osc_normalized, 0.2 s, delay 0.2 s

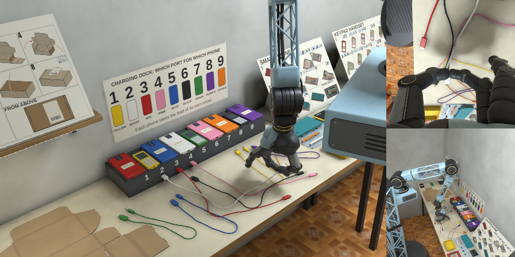R 426 -199 57, 11 -13 -99, 98 -12 13, 0, tips 0 -14 158, 30 94 176, 0 5 160, -30 95 176. Base. Camera 17 808 822, 52 -71 -48, -83 -55 -8

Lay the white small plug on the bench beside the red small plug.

[-0.026, 0.004, -0.092, -0.001, 0.003, -0.042, 1.00, 0.000, 0.000, 0.000, 0.000, 0.000, 0.000, 0.000, 0.000, 0.000, 0.000, 0.000, 0.000, 0.000, 0.000, 0.000]
